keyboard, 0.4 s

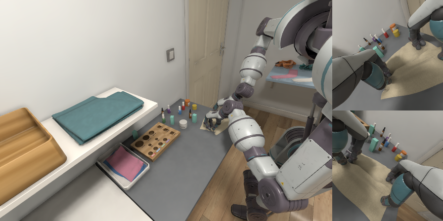R 362 734 956, 0 100 0, -84 0 55, 56, tips 21 20 153, 30 96 155, 6 96 154. L 256 734 819, 0 100 0, 75 0 -66, 0, tips 21 -48 152, 30 -64 155, 6 -68 153. Base. Camera 755, -5 57 82, 100 9 0

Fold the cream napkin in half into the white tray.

R> x21 thumb 0 12 -1 index 0 -12 0 middle 0 -11 0
